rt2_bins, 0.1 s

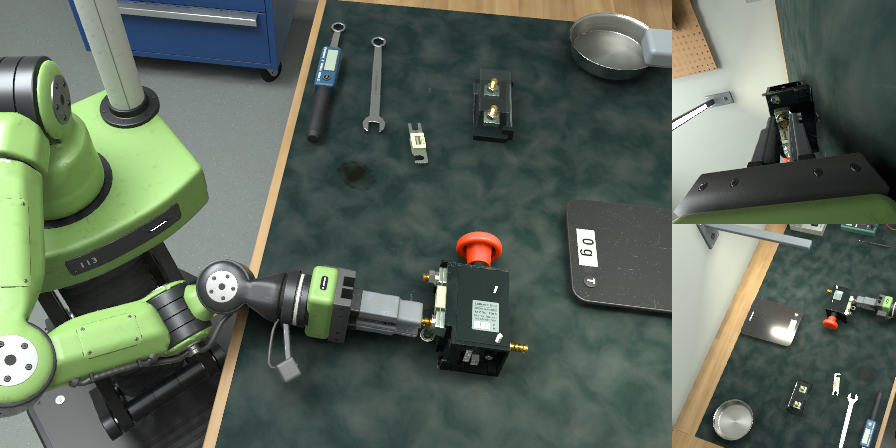R 481 253 954, 71 70 -7, -6 -5 -100, 17. Camera 739 -54 1672, -47 36 -80, 60 80 0

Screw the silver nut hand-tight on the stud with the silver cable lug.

0 128 128 128 128 128 128 169
